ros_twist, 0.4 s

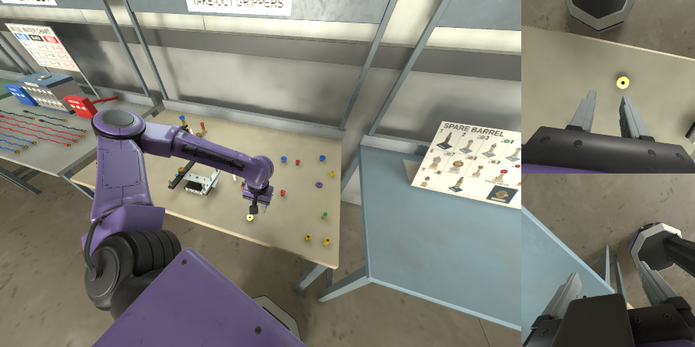R 351 -430 222, 0 0 -100, -97 25 0, 94. L 391 244 93, -1 1 -100, -28 96 2, 39. Base. Head 34 48. Camera 115 44 669, 55 37 -75, 56 -83 0

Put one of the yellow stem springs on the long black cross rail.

right_twist: {linear: {x: 0.000, y: 0.000, z: 0.000}, angular: {x: 0.00, y: 0.00, z: 0.00}}
right_gripper: {position: 0.094}
left_twist: {linear: {x: 0.036, y: -0.222, z: -0.043}, angular: {x: 0.00, y: 0.00, z: 0.00}}
left_gripper: {position: 0.039}
cmd_vel: {linear: {x: 0.000, y: 0.000}, angular: {z: 0.000}}
head: {pan: 0.00, tilt: 0.00}
